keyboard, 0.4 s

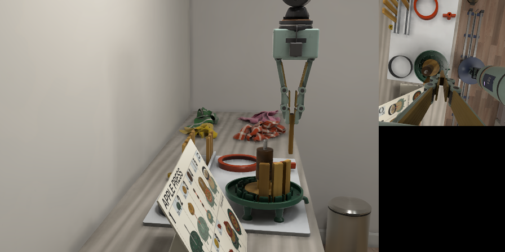R 288 258 1252, 0 100 0, 99 0 -17, 10. Base. Camera 558, 0 22 97, 100 1 0

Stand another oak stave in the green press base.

> a1 f18 w1 x10
